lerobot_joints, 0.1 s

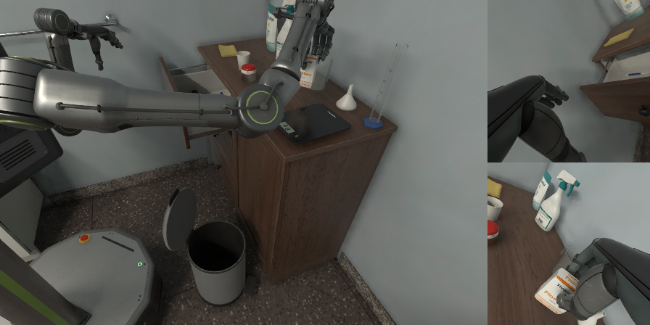R joints 46 63 73 59 -82 -2, 739 -638 1010, 11 1 -99, 99 -1 11, 20, tips 19 35 148, 25 73 149, 4 72 148, -15 70 145, -32 70 130. L joints 40 -11 129 -25 -110 -4, 643 145 949, 32 9 -94, -95 -4 -32, 114, tips 18 13 147, 25 -124 148, 5 -125 149, -15 -125 145, -33 -123 122. Torso joints 602. Camera -158 -796 1357, 68 29 -67, 39 -92 0
{"right_j1.pos": 45.8, "right_j2.pos": 63.1, "right_j3.pos": 72.8, "right_j4.pos": 59.3, "right_j5.pos": -81.7, "right_j6.pos": -1.5, "right_grip.pos": 17, "right_thumb_x.pos": 19.2, "right_thumb_y.pos": 34.7, "right_thumb_z.pos": 147.6, "right_index_x.pos": 24.7, "right_index_y.pos": 73.0, "right_index_z.pos": 148.9, "right_middle_x.pos": 4.4, "right_middle_y.pos": 71.6, "right_middle_z.pos": 148.2, "right_ring_x.pos": -14.6, "right_ring_y.pos": 70.0, "right_ring_z.pos": 144.5, "right_little_x.pos": -32.4, "right_little_y.pos": 69.9, "right_little_z.pos": 129.6, "left_j1.pos": 40.4, "left_j2.pos": -11.3, "left_j3.pos": 128.5, "left_j4.pos": -24.6, "left_j5.pos": -110.0, "left_j6.pos": -3.7, "left_grip.pos": 100, "left_thumb_x.pos": 17.9, "left_thumb_y.pos": 12.6, "left_thumb_z.pos": 147.0, "left_index_x.pos": 25.1, "left_index_y.pos": -124.1, "left_index_z.pos": 148.4, "left_middle_x.pos": 4.8, "left_middle_y.pos": -124.5, "left_middle_z.pos": 149.1, "left_ring_x.pos": -14.9, "left_ring_y.pos": -125.3, "left_ring_z.pos": 144.6, "left_little_x.pos": -33.4, "left_little_y.pos": -123.0, "left_little_z.pos": 122.4, "t1.pos": 602.4}

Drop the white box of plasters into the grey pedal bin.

{"right_j1.pos": 41.5, "right_j2.pos": 65.0, "right_j3.pos": 83.1, "right_j4.pos": 63.9, "right_j5.pos": -83.7, "right_j6.pos": 8.5, "right_grip.pos": 4, "right_thumb_x.pos": 18.4, "right_thumb_y.pos": 59.7, "right_thumb_z.pos": 139.5, "right_index_x.pos": 24.1, "right_index_y.pos": 58.1, "right_index_z.pos": 143.9, "right_middle_x.pos": 4.8, "right_middle_y.pos": 65.1, "right_middle_z.pos": 145.5, "right_ring_x.pos": -14.9, "right_ring_y.pos": 66.7, "right_ring_z.pos": 143.3, "right_little_x.pos": -32.3, "right_little_y.pos": 69.9, "right_little_z.pos": 129.6, "left_j1.pos": 40.4, "left_j2.pos": -11.3, "left_j3.pos": 128.6, "left_j4.pos": -24.6, "left_j5.pos": -110.1, "left_j6.pos": -3.7, "left_grip.pos": 100, "left_thumb_x.pos": 17.9, "left_thumb_y.pos": 12.6, "left_thumb_z.pos": 147.0, "left_index_x.pos": 25.1, "left_index_y.pos": -124.1, "left_index_z.pos": 148.4, "left_middle_x.pos": 4.8, "left_middle_y.pos": -124.5, "left_middle_z.pos": 149.1, "left_ring_x.pos": -14.9, "left_ring_y.pos": -125.3, "left_ring_z.pos": 144.6, "left_little_x.pos": -33.4, "left_little_y.pos": -122.9, "left_little_z.pos": 122.4, "t1.pos": 602.4}
